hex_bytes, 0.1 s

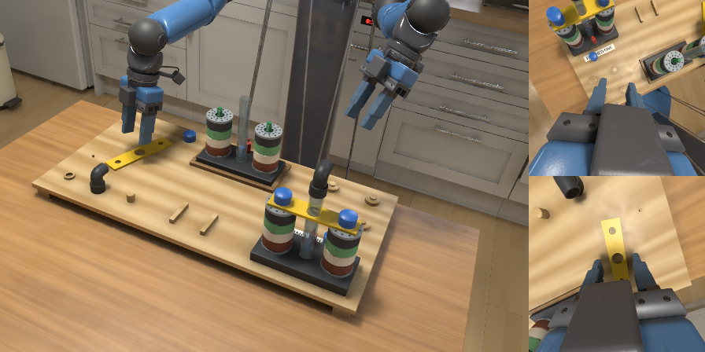R -237 648 987, -14 98 -15, -74 0 68, 54. L 228 489 858, -42 87 -26, -52 0 85, 37. Base. Camera 741, 5 60 80, 100 -8 0

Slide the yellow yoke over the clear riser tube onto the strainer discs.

7DB7FC88A8008008006DC8008008008008008009AC800800800
